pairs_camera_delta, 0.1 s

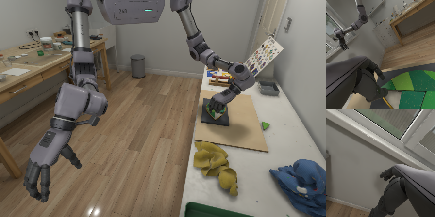R -275 192 515, 3 90 43, -42 41 -81, 96, tips 15 -12 123, 26 105 124, 5 106 125, -16 106 122, -40 102 103. L 277 14 1017, -16 84 51, 94 -3 33, 11, tips 15 -28 125, 22 -65 126, 5 -43 74, -11 -40 66, -27 -38 59. Base. Camera 620, 2 -84 -55

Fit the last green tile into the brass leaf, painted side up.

R: position x=+0 y=+0 z=+0 | L: position x=+12 y=-6 z=-6 rotation rx=+0.0 ry=-4.8 rz=-3.7 grip=+9 thumb thumb_x=+1 thumb_y=+7 thumb_z=+0 index index_x=+1 index_y=-7 index_z=+0 middle middle_x=+0 middle_y=+0 middle_z=-1 ring ring_x=+0 ring_y=+0 ring_z=+0 little little_x=+0 little_y=+0 little_z=+0 | base forward=+0 left=+0 turn_left=+0.0
